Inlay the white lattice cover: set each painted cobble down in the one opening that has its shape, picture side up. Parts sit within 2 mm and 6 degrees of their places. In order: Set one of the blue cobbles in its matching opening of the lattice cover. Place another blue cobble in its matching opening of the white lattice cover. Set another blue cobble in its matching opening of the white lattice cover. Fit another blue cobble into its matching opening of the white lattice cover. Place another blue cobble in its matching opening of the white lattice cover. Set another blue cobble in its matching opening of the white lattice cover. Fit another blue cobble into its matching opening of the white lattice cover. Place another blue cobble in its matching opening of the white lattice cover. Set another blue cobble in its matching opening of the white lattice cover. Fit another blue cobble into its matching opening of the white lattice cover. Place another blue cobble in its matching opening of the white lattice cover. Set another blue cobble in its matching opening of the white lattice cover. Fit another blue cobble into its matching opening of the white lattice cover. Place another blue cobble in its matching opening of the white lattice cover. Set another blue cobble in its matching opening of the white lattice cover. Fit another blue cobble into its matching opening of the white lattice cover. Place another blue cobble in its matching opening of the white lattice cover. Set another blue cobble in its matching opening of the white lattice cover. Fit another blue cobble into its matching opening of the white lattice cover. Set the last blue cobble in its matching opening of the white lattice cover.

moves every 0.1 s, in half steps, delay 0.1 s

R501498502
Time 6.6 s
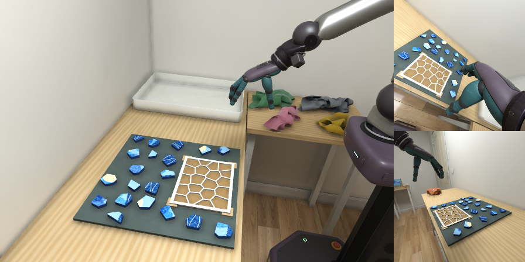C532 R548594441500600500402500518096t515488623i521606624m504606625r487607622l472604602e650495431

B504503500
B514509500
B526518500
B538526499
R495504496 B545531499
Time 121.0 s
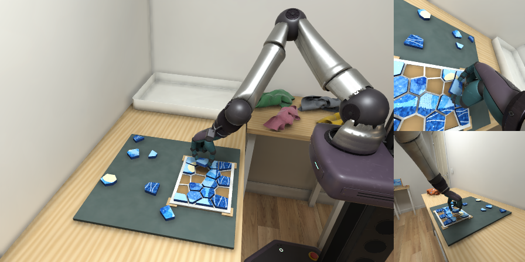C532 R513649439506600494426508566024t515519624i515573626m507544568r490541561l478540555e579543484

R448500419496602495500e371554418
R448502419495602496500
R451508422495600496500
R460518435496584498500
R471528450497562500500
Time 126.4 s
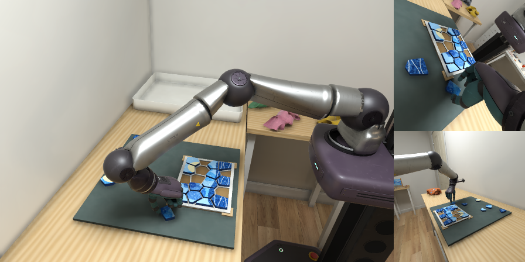C532 R488655391503600501587496550024t515519624i515574625m506543574r490540566l479539560e531573421

R501508502
R501518502500504500500
R501524502
R501522502
R501514502
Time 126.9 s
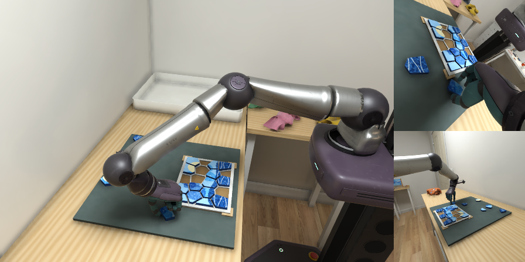C532 R487658391504600501587496548024t515519624i515574625m506543574r490540566l479539560e531575420

hold
hold
hold
Rt500504500i500495500
hold
Rt500504500i500495500
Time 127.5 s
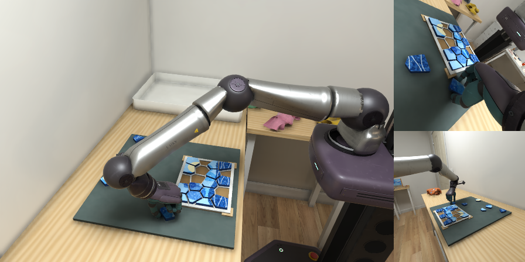C532 R487659391503600501587496548023t515520624i515573625m506543574r490540566l479539560e530576419

Rt500503500i500495500
Rt500503500i500495500
Rt500499501i500499500
Rt500503500i500496499m500500499r500500499l500500499
R503494500t500504499m500500497r500500497l501500497
R503472500t500507499i500494499
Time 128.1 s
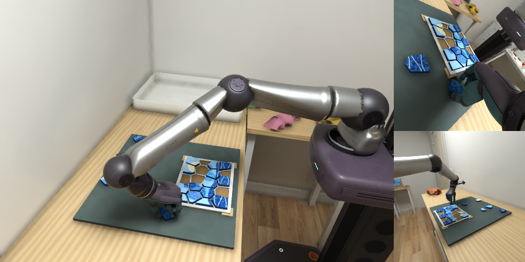C532 R487659391503600501587496548017t515524625i515567625m506543574r490540566l478539559e530576419

R504448502498498501500t500506499m500500497r500500497l501500497
R505444511498484501500m500500497r500500497
R510456520500466500500m500500497l500501498
R514474532500438500500m500500497r500501498
R517484544500416500500
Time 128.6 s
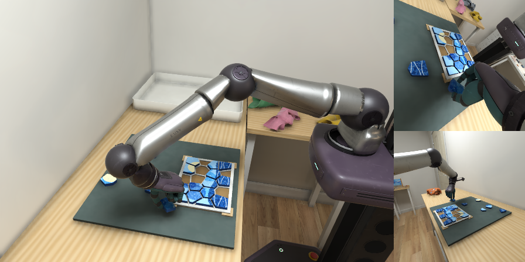C532 R488651393503600501581497559016t515524624i515566626m506543569r490540561l479540555e531570422

R519490553500400500500
R520494555500396500500
R522496554500394500500
R522498554501394502500
R523498555501394502500
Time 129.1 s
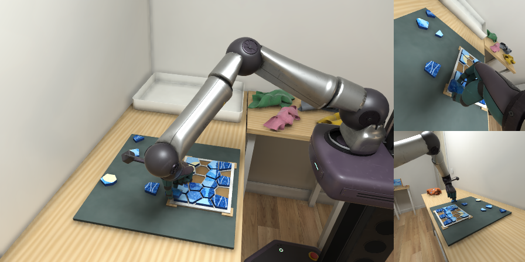C532 R492649404501600503519497598016t515524624i515566626m506543567r490541560l479540555e536555432

R523498555500394500500
R523498555500394500500e558440579
R523498555500394500500e565446586
R522498554500394500500
R522498554500394500500
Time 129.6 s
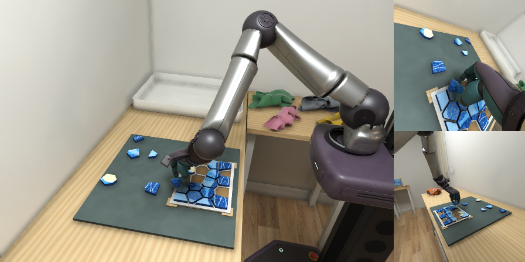C532 R496649416499600503443497582016t515524624i515566626m506543567r490541560l479540555e547541448

R522502554498394501500
R522508554498398501500e588474587
R520522545498414501500e568502579
R516534535500436500500e544524567
R510530520500462500500e521526542
